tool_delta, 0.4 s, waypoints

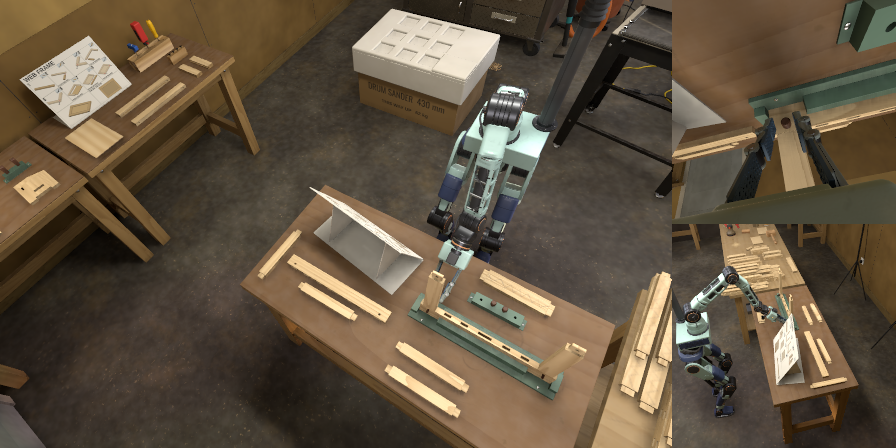R 210 1280 540, -41 71 -58, 82 0 -57, 33. Base. Camera 1353, -9 83 55, 99 11 0

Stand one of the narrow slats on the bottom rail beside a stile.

R476483426496512485514
